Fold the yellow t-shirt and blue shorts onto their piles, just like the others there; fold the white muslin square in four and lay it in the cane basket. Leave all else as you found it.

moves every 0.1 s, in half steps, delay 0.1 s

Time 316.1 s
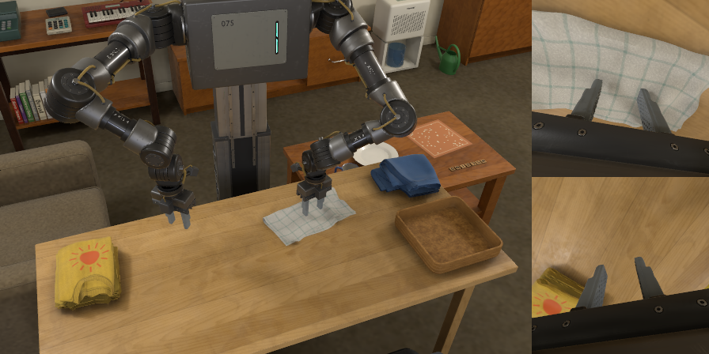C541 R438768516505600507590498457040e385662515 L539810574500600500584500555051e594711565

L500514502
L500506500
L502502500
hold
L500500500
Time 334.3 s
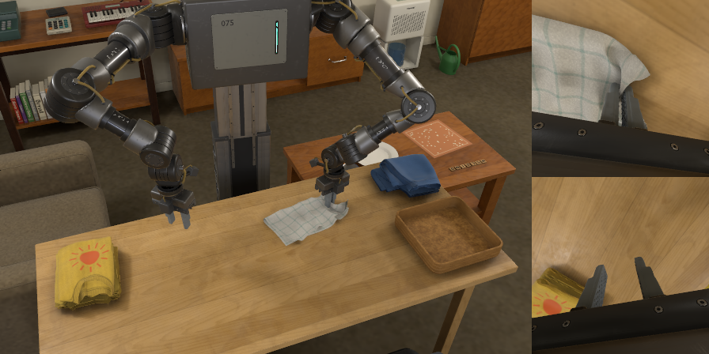C541 R438768516505600507590498457040e385662515 L554815586498600499584503554006e612711583

L495504495
hold
L496504497500500500490
L498506498
hold
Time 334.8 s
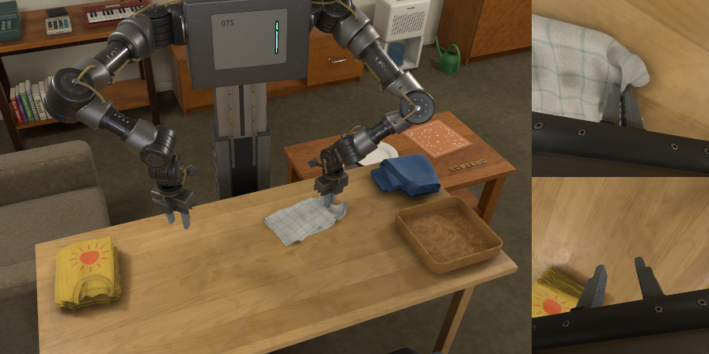C541 R438768516505600507590498457040e385662515 L553815585498600499584502554004e611712582

hold
L500504498
hold
hold
L500506500
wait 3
L497488493
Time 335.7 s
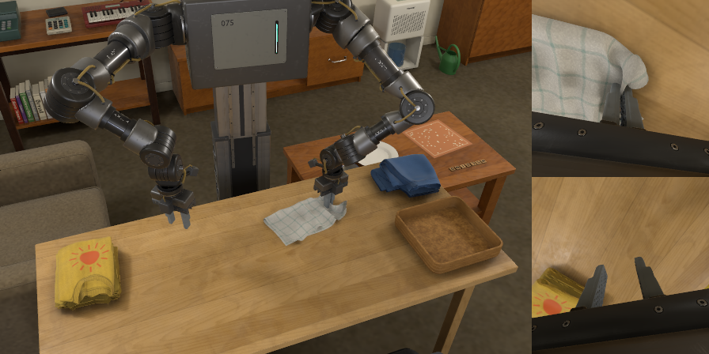C541 R438768516505600507590498457040e385662515 L553815585498600499584502554004e611712582

L495474489500498500500
L494464485500498498500
L496460485501498496500
L496456483
L496454483500498498500
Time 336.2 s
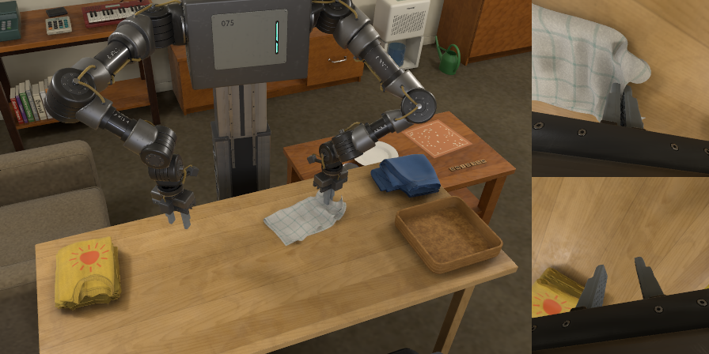C541 R438768516505600507590498457040e385662515 L552807582499600499583501555003e610709578

L497454481502496498500
L499452478502496498500
L502450474500494500500
L502450472500494500500
L504448470500494500500e499454467
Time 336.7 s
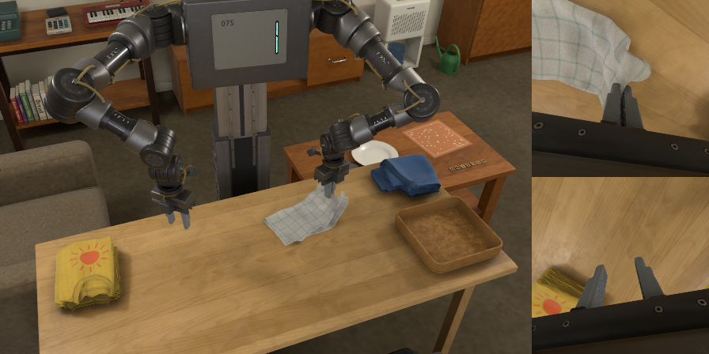C541 R438768516505600507590498457040e385662515 L552795577499600499581501559003e609702571

L505444466500494500500
L509444467500494500500
L513444467502494498500
L517444468502494498500
L520442471500492500500
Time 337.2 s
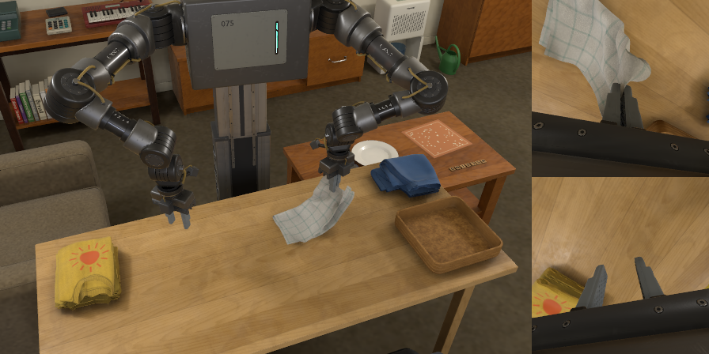C541 R438768516505600507590498457040e385662515 L554780568500600500578500563003e611690565

L525442469500486500500
L531440468500482500500e522430501
L535438467500480500500e524414501
L539438465500480500500
R500500500 L541438466500478500500
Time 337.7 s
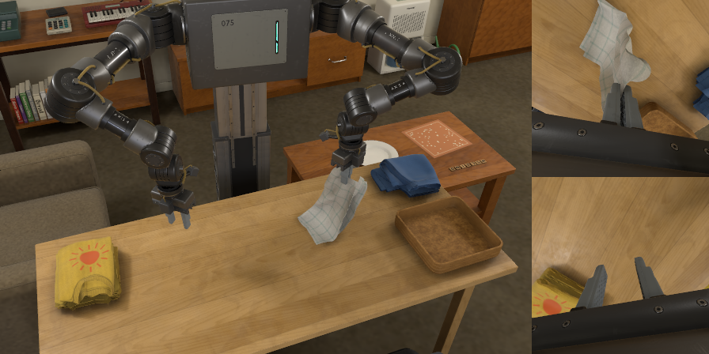C541 R438768516505600507590498457040e385662515 L562765560500600499568501573003e616673564

L543440468500478500500
L543442470500478500500
L542448472500478500500
L539456479500478500500
L538458485498476502500
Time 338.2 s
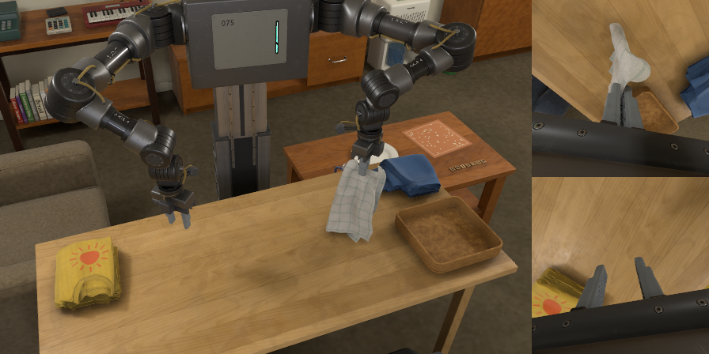C541 R438768516505600507590498457040e385662515 L572751552500600499553501585003e624659572

L541462494496474501500e525456540
L548464503494472501500e529454551
L553464512494472501500e535468564
L558466518494472501500e540484576
L561470523492472501500e540490585
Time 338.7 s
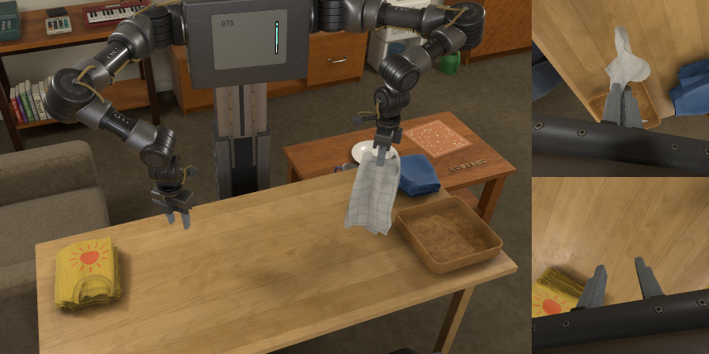C541 R438768516506600507590498457040e385662515 L584741552499600495532506595003e631650584

L563474527492472503500
L562478529493474503500
L560484531494474501500
L558488531494474501500
L552492530494474501500
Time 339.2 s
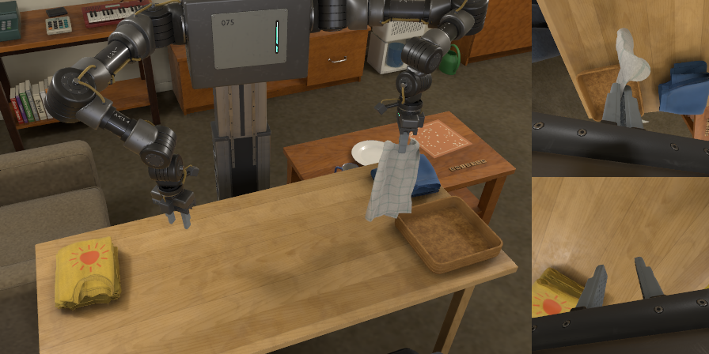C541 R438768516505600507590498457040e385662515 L600735560499599488508512599003e640650607

L552498532494476499500
L550500531494480499500
L548500531494482499500
L548500531494482499500
L546500531496482497500
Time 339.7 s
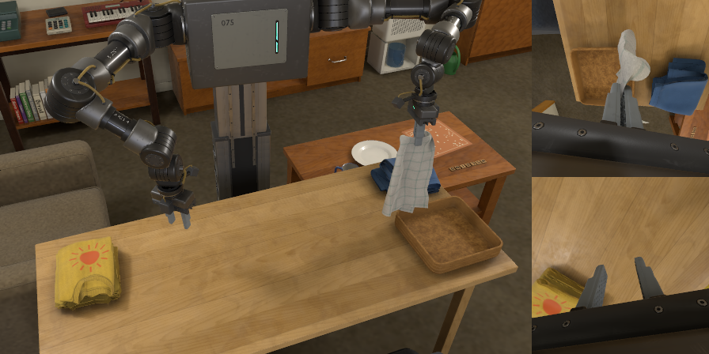C541 R438768516505600507590498457040e385662515 L613735567501598482490518598003e643654627

L546500531496482497500
L544500531494484499500
L542500530494484499500
L540500532496484499500
L538500532496486499500
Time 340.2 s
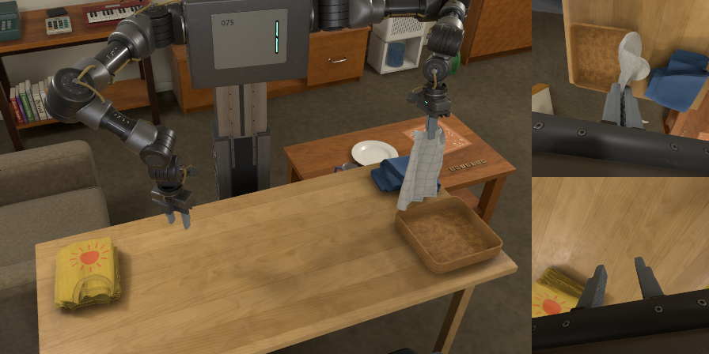C541 R438768516505600507590498457040e385662515 L624735575505598479476522594003e642659644

L536500529496486499500
L533500525496488497500
L520500517498492498500
L507500507
hold
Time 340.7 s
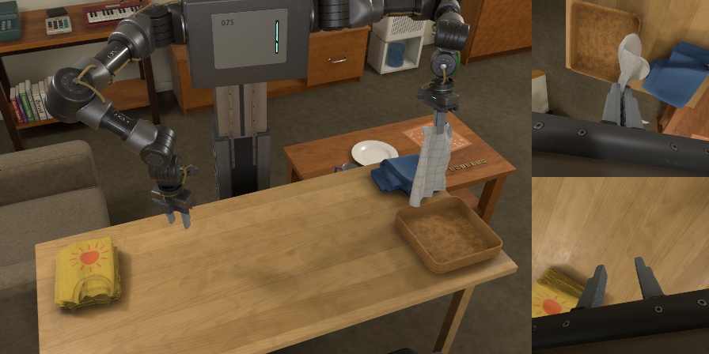C541 R438768516505600507590498457040e385662515 L632735582508597477467525591003e640663655

hold
hold
hold
hold
hold
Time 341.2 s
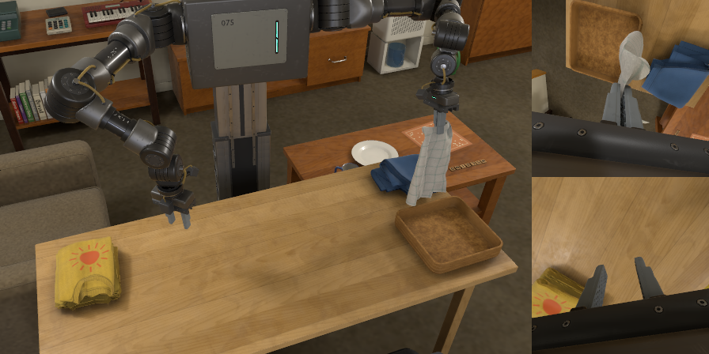C541 R438768516505600507590498457040e385662515 L632735581508597477467525591003e640663655

hold
hold
hold
hold
hold
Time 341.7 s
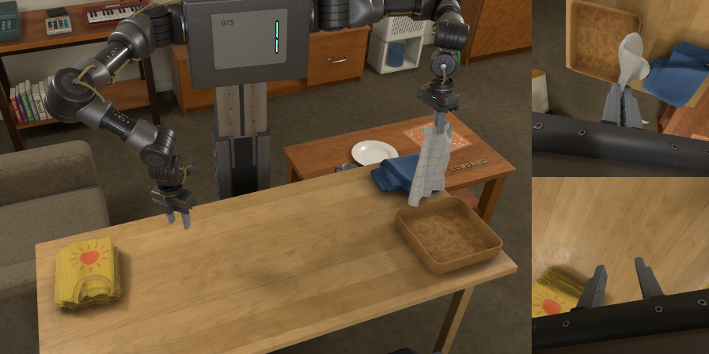C541 R438768516505600507590498457040e385662515 L632735581508597477467525591003e640663655

hold
hold
hold
hold
hold
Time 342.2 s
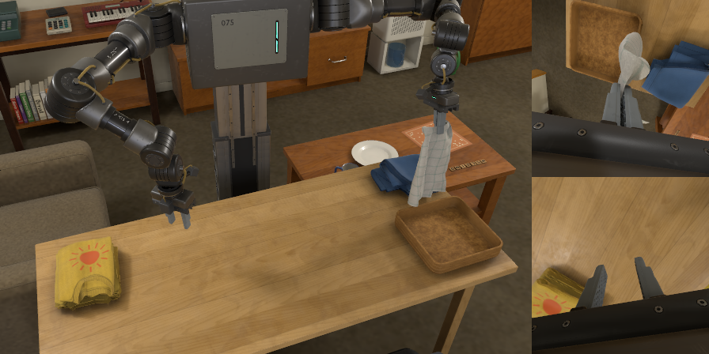C541 R438768516505600507590498457040e385662515 L632735581508597477467525591003e640663655

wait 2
L499504510502504502500
L495508520504508503500
L495512523504512501500
L495516523504512501500e496496512
L495520518504512501500e499490510
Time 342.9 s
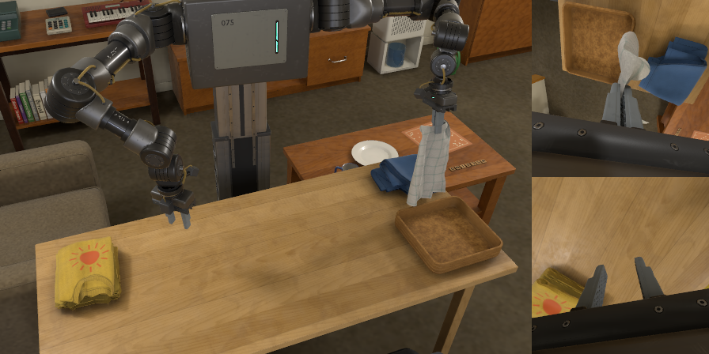C541 R438768516505600507590498457040e385662515 L631737585506597478473522594003e639663657

L496524512504510501500e499492504
L497530506502508500500e500496500
L497534504500508500500e500496500
L499534504500508500500
L500530500498506500500
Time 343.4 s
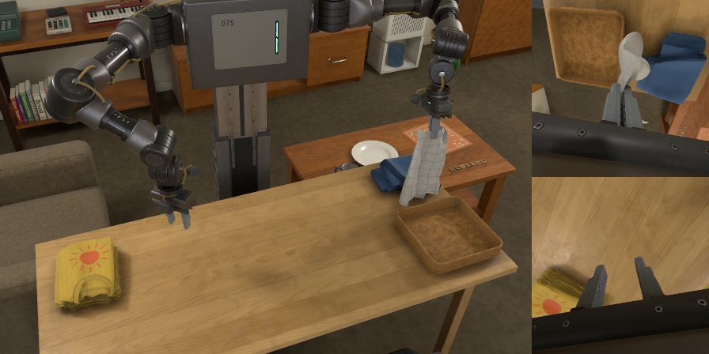C541 R438768515505600507590498457040e385662515 L630744587504598480481520596003e639662658

L503524490
L507520481500498500500
L510516469500494500500
L514516462500494500500
L514516458500494500500
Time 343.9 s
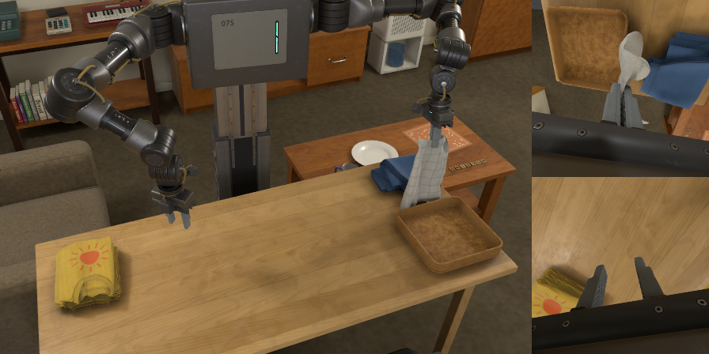C541 R438768516505600507590498457040e385662515 L632750583504598480480521596003e640661654

L514516458500494500500
L514516460498494500500
L513516464498494500500
L513516464498494500500
L514518462498494500500
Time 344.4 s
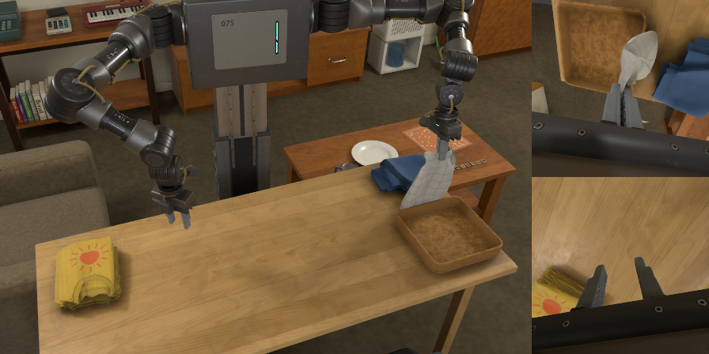C541 R438768516505600507590498457040e385662515 L635754572505598480475521595003e642661642

L514518462498494498500
L514518460498494498500
L514520462498494500500
L514522462498494500500
L513522464
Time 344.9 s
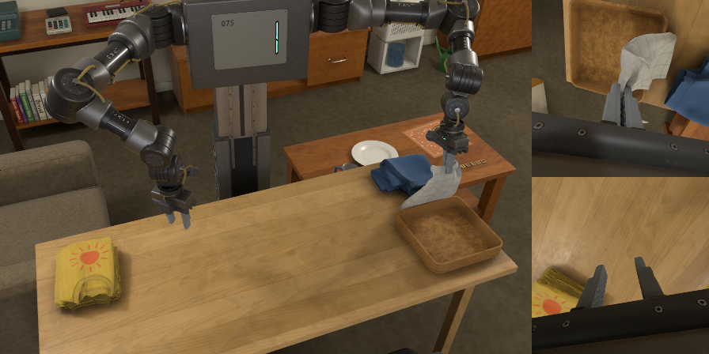C541 R438768516505600507590498457040e385662515 L639760562506598479471522593003e643662631

L511522463498498500500
L511522463496498499500e498502459
L513524464496498497500
L513524464496498497500
L511526467
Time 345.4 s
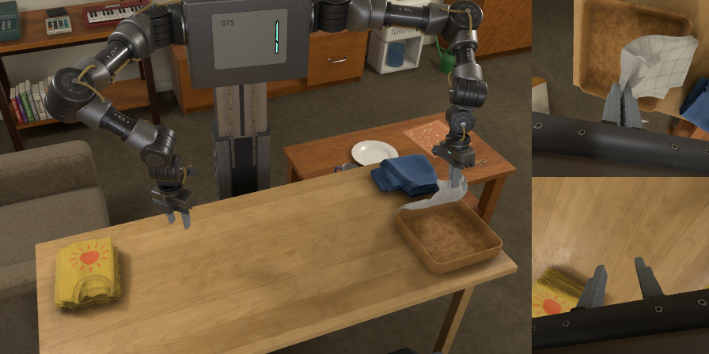C541 R438768516505600507590498457040e385662515 L642766553508597477469524592003e643663621

L511526467496498499500
L513526467
L513524467496498499500
L511524467496498497500
L510522469496498497500
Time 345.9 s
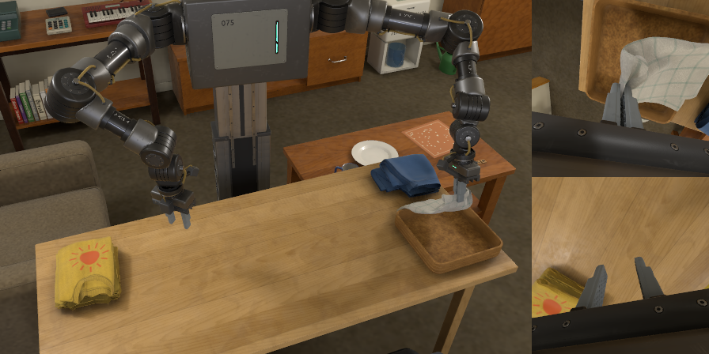C541 R438768516505600507590498457040e385662515 L646772544508596475468527591003e641667612

L509522469496498497500
L510522469494498499500
L510522471494500499500
L510520471494500497500
L510520473496500497500
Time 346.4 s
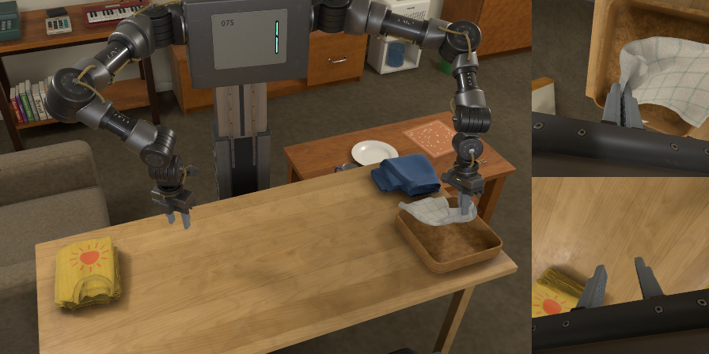C541 R438768516505600507590498457040e385662515 L648778536510595471468530590003e639671604

L510520473496500497500
L508520475494500499500
L507518477
L509518479496500497500
L507516479496500497500
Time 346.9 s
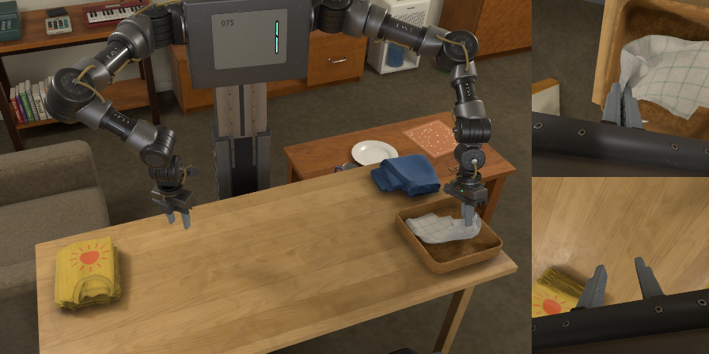C541 R438768516505600507590498457040e385662515 L651784530511594468468534588003e636676599

L505516479496500497500
L507514481496500499500
L507514483496500499500
L506508489
hold
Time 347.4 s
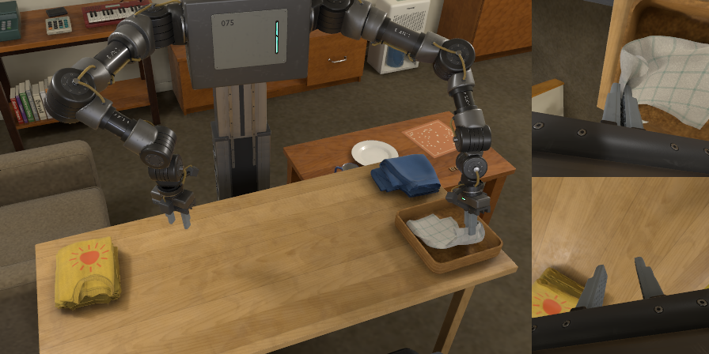C541 R438768516505600507590498457040e385662515 L652788525512593465469537587003e634680594

hold
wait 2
L497500508
L494502515
L493504523502500500500
L490504525e507492509
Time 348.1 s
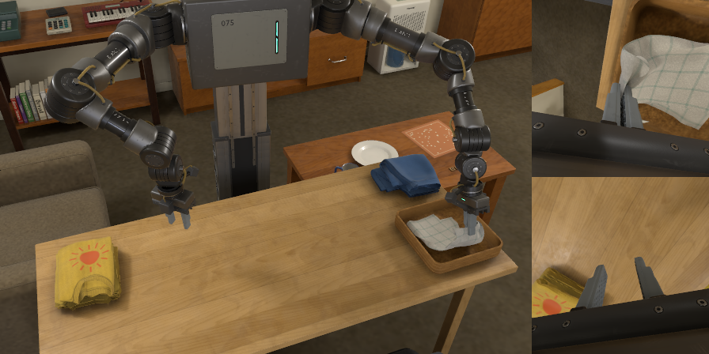C541 R438768515505600507590498457040e385662515 L652788526512593465468537587003e634680595

L490506525502500500500
L488508525
L488510527502500500500
L486510526502500500500
L484512526504500501500
